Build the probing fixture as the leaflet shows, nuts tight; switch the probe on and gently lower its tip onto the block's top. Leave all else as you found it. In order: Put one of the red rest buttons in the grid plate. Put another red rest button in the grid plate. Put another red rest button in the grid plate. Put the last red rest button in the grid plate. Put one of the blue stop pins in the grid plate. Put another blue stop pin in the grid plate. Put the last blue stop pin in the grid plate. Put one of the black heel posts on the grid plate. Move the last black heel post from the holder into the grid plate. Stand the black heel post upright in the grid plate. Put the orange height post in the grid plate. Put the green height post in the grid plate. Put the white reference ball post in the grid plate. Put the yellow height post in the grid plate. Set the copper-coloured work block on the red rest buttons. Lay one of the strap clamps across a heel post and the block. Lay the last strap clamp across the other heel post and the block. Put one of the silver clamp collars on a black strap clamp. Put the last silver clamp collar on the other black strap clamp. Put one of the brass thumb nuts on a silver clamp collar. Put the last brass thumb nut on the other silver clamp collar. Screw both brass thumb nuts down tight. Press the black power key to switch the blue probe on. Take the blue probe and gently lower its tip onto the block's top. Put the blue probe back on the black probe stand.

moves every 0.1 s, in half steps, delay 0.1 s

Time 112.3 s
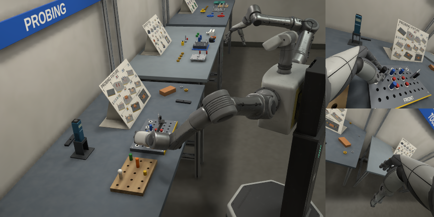C529 R613677781500600500418500558104t509490633i525612635m507613635r489613631e718652753 L470730591518554582598499479004t516464634i517436636m507453573r489455565e547651511

L501518499
hold
L503498500500500500500
hold
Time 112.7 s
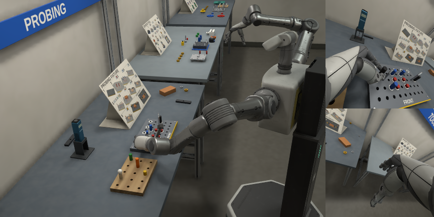C529 R613677781500600500418500558104t509490633i525612635m507613635r489613631e718652753 L469733591517551584598497482004t516464634i517436636m507453573r489455565e547655509

L503498500
hold
hold
L501504499
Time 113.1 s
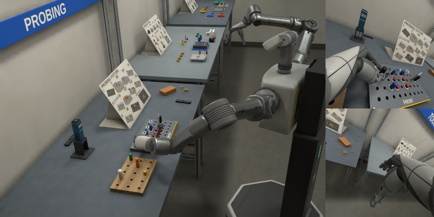C529 R613678781500600500418500558104t509490633i525612635m507613635r489613631e718652753 L470733591517551584598497482004t516464634i517436636m507453573r489455565e547655509

L501510499
L501514499
L501514499
L503512500
